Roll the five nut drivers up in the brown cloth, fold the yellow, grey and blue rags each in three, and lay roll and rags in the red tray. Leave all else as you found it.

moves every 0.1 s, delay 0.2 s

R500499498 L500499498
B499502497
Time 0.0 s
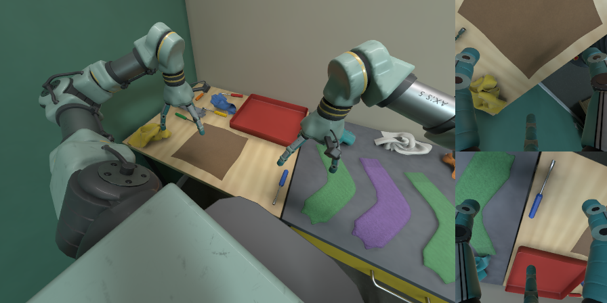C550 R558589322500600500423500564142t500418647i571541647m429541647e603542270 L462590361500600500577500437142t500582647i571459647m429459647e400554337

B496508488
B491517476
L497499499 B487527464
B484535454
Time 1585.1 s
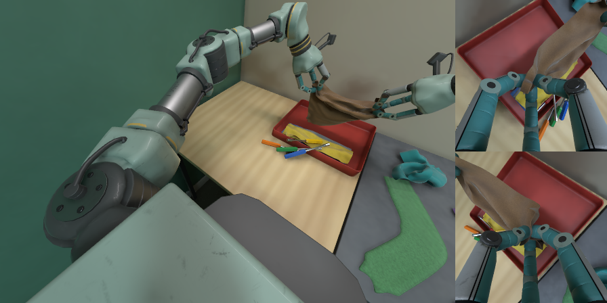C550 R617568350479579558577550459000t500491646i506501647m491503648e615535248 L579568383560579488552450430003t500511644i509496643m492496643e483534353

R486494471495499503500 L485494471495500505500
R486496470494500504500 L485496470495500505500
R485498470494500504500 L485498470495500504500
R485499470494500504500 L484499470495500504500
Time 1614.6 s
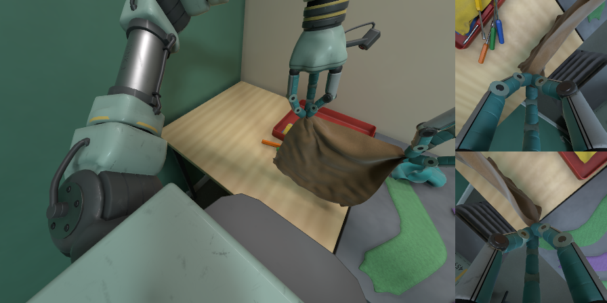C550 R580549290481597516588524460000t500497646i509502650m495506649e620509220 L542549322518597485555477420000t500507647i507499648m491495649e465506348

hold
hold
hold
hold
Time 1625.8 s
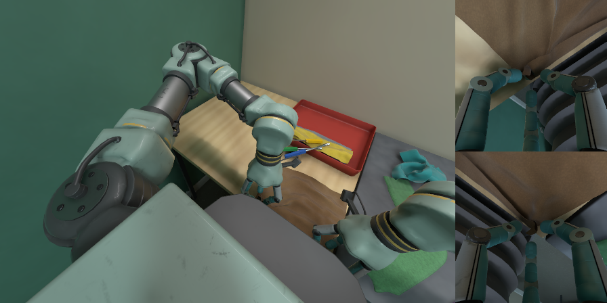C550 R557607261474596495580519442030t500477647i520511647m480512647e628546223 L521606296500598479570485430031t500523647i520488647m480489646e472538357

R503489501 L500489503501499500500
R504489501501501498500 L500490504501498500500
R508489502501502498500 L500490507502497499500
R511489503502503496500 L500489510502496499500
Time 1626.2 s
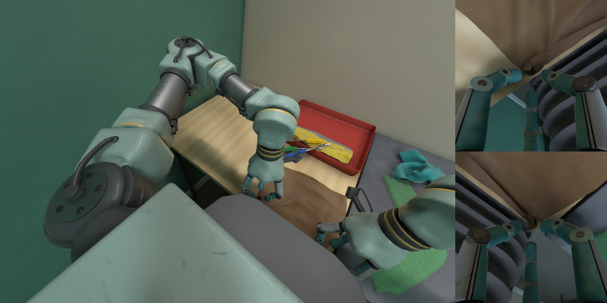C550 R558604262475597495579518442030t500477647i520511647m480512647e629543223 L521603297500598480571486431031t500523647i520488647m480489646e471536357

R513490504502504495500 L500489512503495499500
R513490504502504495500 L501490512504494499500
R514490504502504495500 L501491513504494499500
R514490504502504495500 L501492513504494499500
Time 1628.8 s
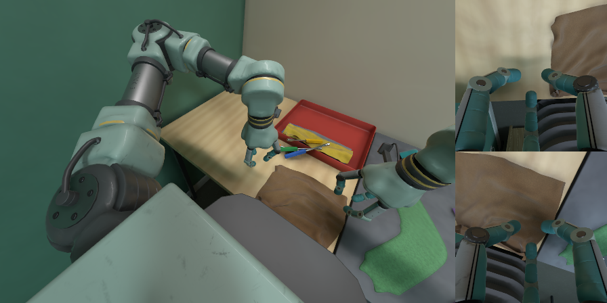C550 R575592289491599511559514421034t500475647i521512647m479513647e626532227 L521593323511599503598489485034t500525647i521488647m479488647e454528356

R505494532503508500500 L497496518504479498500
R504494532503509500500 L497496518504480498500
R505495532503509500500 L497496518503480498500
R505496532503509501500 L498497518503480498500
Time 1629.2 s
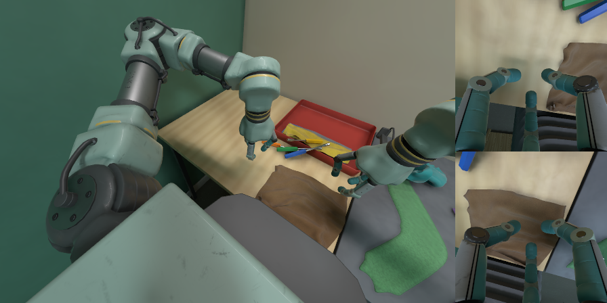C550 R577590301493598516551517416034t500475647i521512647m479513647e623532234 L520592330512599511599487510034t500525647i521488647m479488647e451527356

R505497531503508502500 L500498517503480498500
R505498531502508503500 L503498515502480497500
R505500530502508504500 L506499513501480496500
R505501530502508505500 L508499512501479495500
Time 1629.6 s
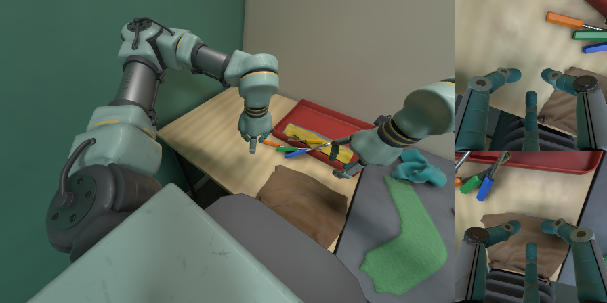C550 R579589313493598519541521411034t500475647i521512647m479513647e620532240 L519591337511598517593484534034t500525647i521488647m479488647e449527356

R505502529502508505500 L509500512501480495500
R505502529501507505500 L509500511500480495500
R505502529501507505500 L508500511500480495500
R505502530501508505500 L508499512500480495500
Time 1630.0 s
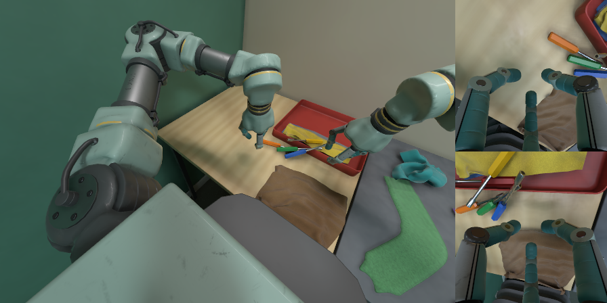C550 R581590324489597522531524408034t500475647i521512647m479513647e617535246 L522592342512597521580478556034t500525647i521488647m479488647e450528356

R505502530501508505500 L509499512500480495500
R505502529501508505500 L509500512500480495500
R505502529502507505500 L509500511500480495500
R505503528502507505500 L508500511501481496500
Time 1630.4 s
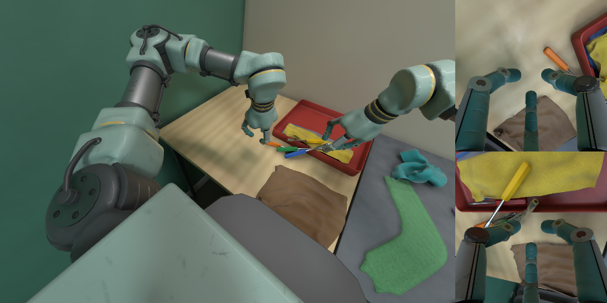C550 R583591335485596523520526406034t500475647i521512647m479513647e613538253 L525592347512597523562474574034t500525647i521488647m479488647e452530357

R503505524501506505500 L507499509501484496500
R502508519501505504500 L506499506500487497500
R499511513501503502500 L504499503500492498500
R498514509 L502499501500496499500
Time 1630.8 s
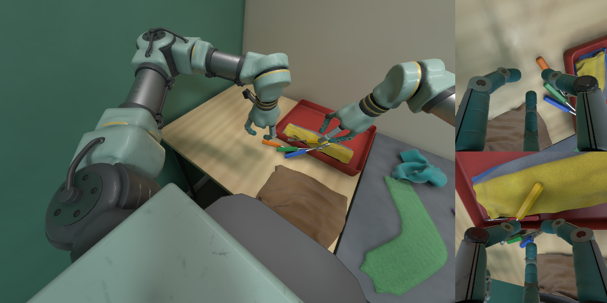C550 R584593345481595526510528405034t500475647i521512647m479513647e607541260 L528592351511596526542471586034t500525647i521488647m479488647e454532357

R497514505
R498511503
R498506501
R499502499
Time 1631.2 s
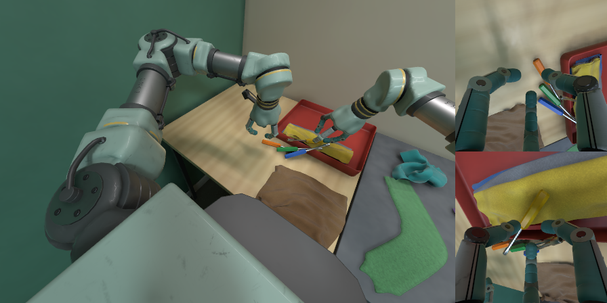C550 R584598349480594527508529405034t500475647i521512647m479513647e604544263 L529592352511596527537471588034t500525647i521488647m479488647e455533357

hold
hold
hold
hold
hold
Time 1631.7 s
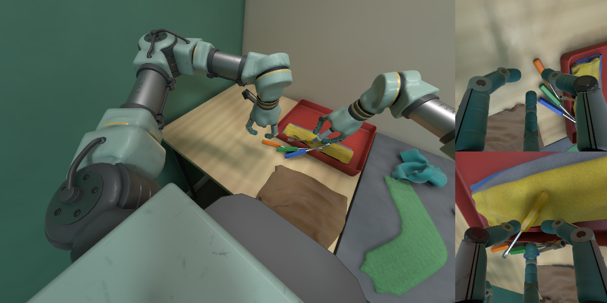C550 R583599350480594527508529405034t500475647i521512647m479513647e604545264 L529592352511596527537471588034t500525647i521488647m479488647e455533357

R501498498 L500498498
R501498497
hold
L501498498
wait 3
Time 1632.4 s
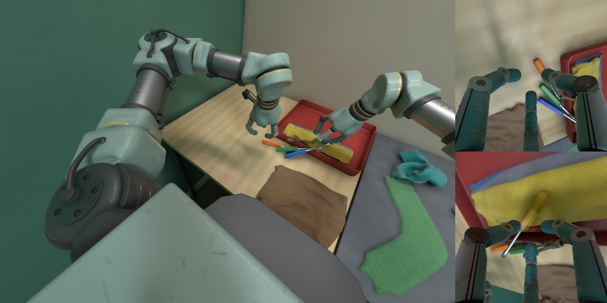C550 R584599349480594527508529405034t500475647i521512647m479513647e604545263 L529592352511596527537471588034t500525647i521488647m479488647e455533357

R500501500498500500500
R499502502495500499500
R499504504492499499500
R499505505491498498500
R499506505490498498500
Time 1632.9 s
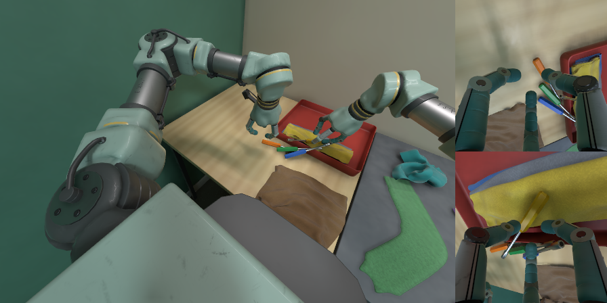C550 R584600350480595524508526404034t500475647i521512647m479513647e602545265 L529592352511596527537471588034t500525647i521488647m479488647e455533357

R498505504490498498500
R498505503493499499500
R498506501496499499500
R498508499
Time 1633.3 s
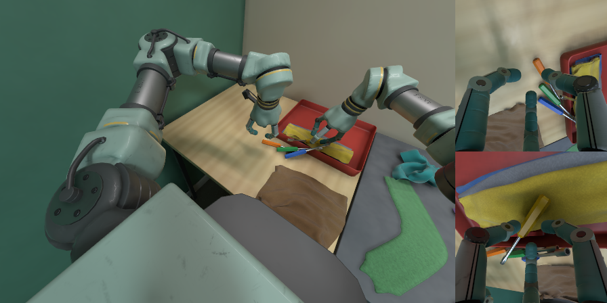C550 R583603352482598512511514402034t500475647i521512647m479513647e591544274 L529592352511596527537471588034t500525647i521488647m479488647e455532357

R498508498
R499506498
R499504497
R499502497
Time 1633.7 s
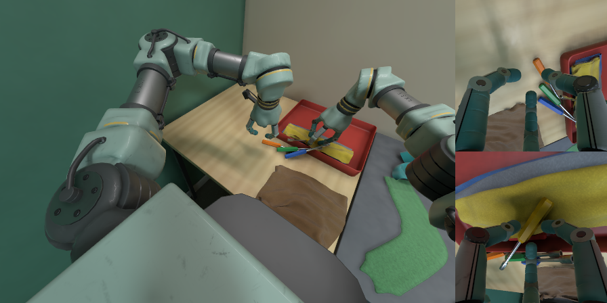C550 R583605353482598508512510401034t500475647i521512647m479513647e585545277 L529592352511596527537471588034t500525647i521488647m479488647e456532357

hold
hold
hold
hold
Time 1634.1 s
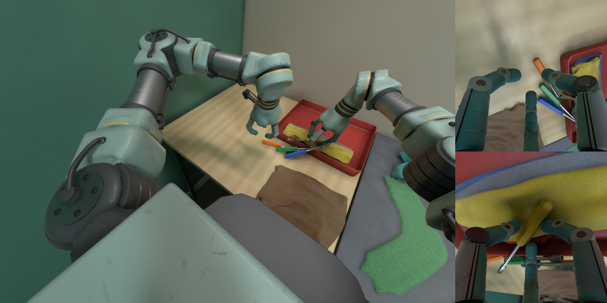C550 R583607353482598508512510401034t500475647i521512647m479513647e585546277 L529592352511596527537471588034t500525647i521488647m479488647e455532357

hold
R499499496
hold
R499498496
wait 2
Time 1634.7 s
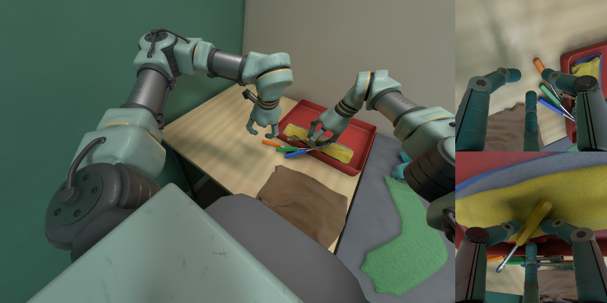C550 R583607353482598508512510401034t500475647i521512647m479513647e585546277 L529592352511596527537471588034t500525647i521488647m479488647e455532357

hold
Rt500505500i496498500m504498500
Rt500506500i495497500m504497500
Rt500506500m504497500
Rt500506500i495497500m505497500
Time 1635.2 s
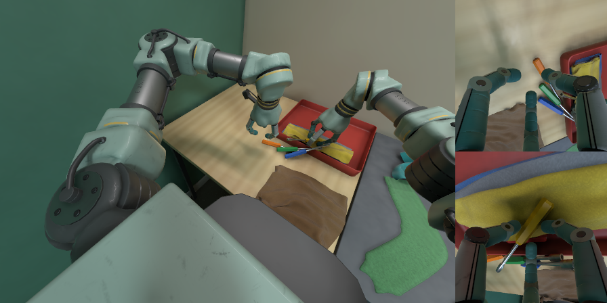C550 R583607353482598508512510401032t500476647i521512647m479512647e585546277 L529592352511596527537471588034t500525647i521488647m479488647e455532357

Rt500501500i495497500m505497500
Rt500500499i494496499m505497500
Ri494495499m505497500
Ri494496499m505497499
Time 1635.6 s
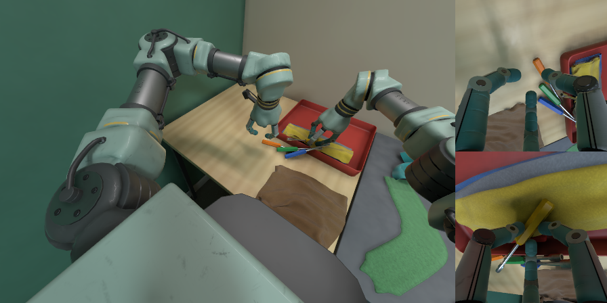C550 R583607353482598508512510401022t500481648i516510648m484509647e585546277 L529592352511596527537471588034t500525647i521488647m479488647e455533357

Ri495496499m505497499
Ri495496499m505497499
Ri495496500m505497500
hold
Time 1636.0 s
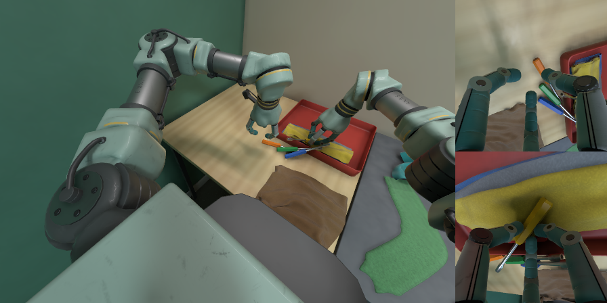C550 R583607353482598508512510401015t500479647i510507647m489507647e585546277 L529592352511596527537471588034t500525647i521488647m479488647e455533357

Ri495496499m505497500
Rt500505498i495496496m504497497
Rt500508497i492494494m507495495
hold
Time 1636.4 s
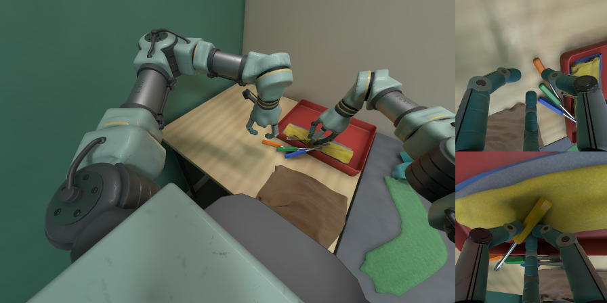C550 R583607353482598508512510401011t500478647i508505648m493505648e585546277 L529592352511596527537471588034t500525647i521488647m479488647e455533357

Rt500508497i492494495m507495496
hold
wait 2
R499497497
R499495497
